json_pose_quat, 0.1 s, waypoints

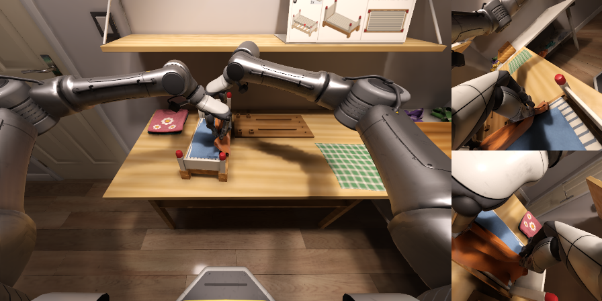R 722 35 941, 31 -7 -95, 7 100 -5, 0, tips 17 40 135, 26 53 135, 7 56 136, -12 51 132. L 566 21 923, 5 -5 -100, 7 100 -5, 0, tips 17 -40 135, 25 -53 135, 7 -52 136, -11 -51 131. Base. Head 0 45. Camera 138 0 1275, 70 0 -71, 0 -100 0
{"right": {"position": [0.722, 0.035, 0.941], "rotation": [0.156, 0.029, 0.987, -0.029], "gripper": 0.000, "thumb": [0.017, 0.040, 0.135], "index": [0.026, 0.053, 0.135], "middle": [0.007, 0.056, 0.136], "ring": [-0.012, 0.051, 0.132]}, "left": {"position": [0.566, 0.021, 0.923], "rotation": [0.025, 0.036, 0.999, -0.026], "gripper": 0.000, "thumb": [0.017, -0.040, 0.135], "index": [0.025, -0.053, 0.135], "middle": [0.007, -0.052, 0.136], "ring": [-0.011, -0.051, 0.131]}, "base": [0.000, 0.000, 0.000], "head": [0.001, 0.786]}

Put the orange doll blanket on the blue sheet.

{"right": {"position": [0.720, 0.037, 0.930], "rotation": [0.156, 0.025, 0.986, -0.054], "thumb": [0.019, 0.058, 0.129], "index": [0.023, 0.043, 0.131], "middle": [0.006, 0.050, 0.134]}, "left": {"position": [0.564, 0.039, 0.916], "rotation": [0.024, 0.036, 0.999, -0.028], "gripper": 0.001, "thumb": [0.019, -0.060, 0.129], "index": [0.023, -0.044, 0.131], "middle": [0.006, -0.047, 0.134]}, "base": [0.000, 0.000, 0.001], "head": [0.008, 0.785]}
